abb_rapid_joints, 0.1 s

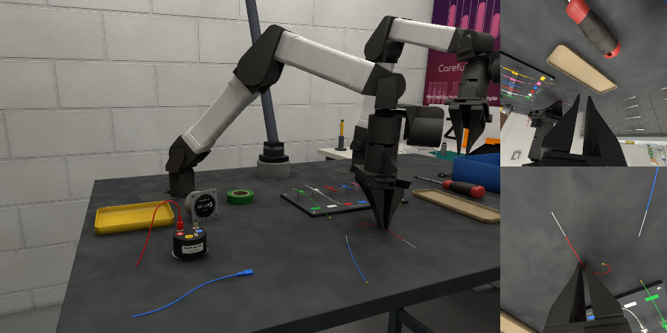R joints 39 45 66 70 87 -116, 447 -32 12, -5 2 -100, -43 -90 0, 9. L joints -3 6 100 61 61 -67, 398 269 115, 21 -47 -86, 92 38 1, 13. Camera 859 -524 252, -87 45 -22, 46 89 0
T_ROB_R: MoveAbsJ [38.5,44.9,66.5,69.9,87.3,-115.8], vmax, fine, tool0;
T_ROB_R: g_MoveTo 8.5;
T_ROB_L: MoveAbsJ [-2.7,6.4,99.9,61.5,61.2,-67.3], vmax, fine, tool0;
T_ROB_L: g_MoveTo 13.0;

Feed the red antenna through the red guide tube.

T_ROB_R: MoveAbsJ [38.5,44.9,66.4,70.0,87.3,-115.8], vmax, fine, tool0;
T_ROB_R: g_MoveTo 1.3;
